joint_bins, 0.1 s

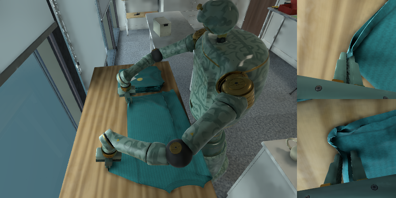R joints 69 24 -74 73 99 -105 -16, 540 -154 814, -4 0 -100, -99 -10 4, 18. L joints 75 39 -82 68 89 -79 -30, 619 312 831, 24 3 -97, -97 -9 -24, 3. Torso joints 318. Base. Camera 399 704 1617, 1 -74 -68, -100 3 -4

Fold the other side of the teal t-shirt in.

128 128 128 129 128 128 129 32 128 128 128 128 128 128 128 11 128 128 128 128
